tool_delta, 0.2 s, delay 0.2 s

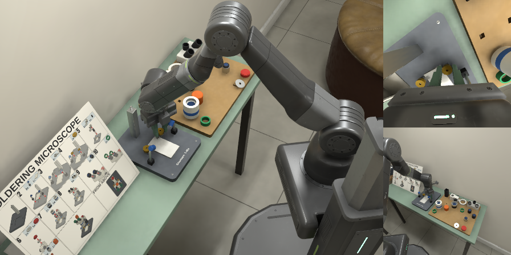R -115 1209 994, -1 100 1, 82 0 58, 25. Base. Camera 1236, -1 77 64, 100 1 0

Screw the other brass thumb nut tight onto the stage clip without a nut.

R500499500500500444515 B500500500
